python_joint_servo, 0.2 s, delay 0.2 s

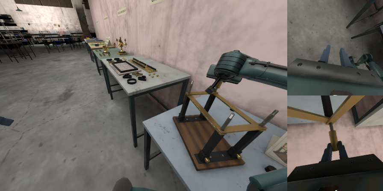R joints 120 74 -107 119 44 -97 -93, 482 -465 303, 55 -65 -53, 77 64 0, 20. L joints 72 91 -49 116 97 -85 7, 406 399 258, 40 -14 -90, -33 -94 0, 31. Torso joints 275. Base. Head -10 34. Camera 117 -16 502, 82 -14 -56, -17 -98 0
right.servo_j([2.091, 1.299, -1.873, 2.078, 0.765, -1.688, -1.624])
right.gripper.move(0.020)
left.servo_j([1.257, 1.584, -0.860, 2.026, 1.698, -1.488, 0.129])
left.gripper.move(0.031)
torso.move(0.275)
base.move(0.000, 0.000, 0.000)
head.move(-0.175, 0.594)

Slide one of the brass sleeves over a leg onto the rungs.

right.servo_j([2.032, 1.315, -1.897, 2.101, 0.713, -1.656, -1.570])
right.gripper.move(0.000)
left.servo_j([1.257, 1.585, -0.860, 2.027, 1.698, -1.487, 0.128])
head.move(-0.173, 0.595)
